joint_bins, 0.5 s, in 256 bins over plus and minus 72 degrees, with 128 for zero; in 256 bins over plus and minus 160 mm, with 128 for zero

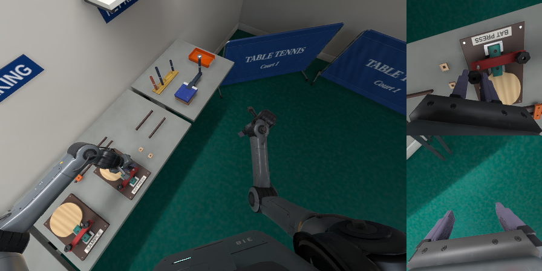R joints 8 -3 16 95 33 -94 109, 473 -355 95, 17 9 -98, 37 -93 -2, 94. L joints 47 57 -69 95 -74 -23 140, 421 350 102, 0 0 -100, -34 94 0, 29. Torso joints 577. Base. Camera 214 -14 864, 35 -9 -93, -24 -97 0

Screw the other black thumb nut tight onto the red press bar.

128 128 128 128 128 128 128 255 125 130 129 130 130 127 135 0 128 128 128 128
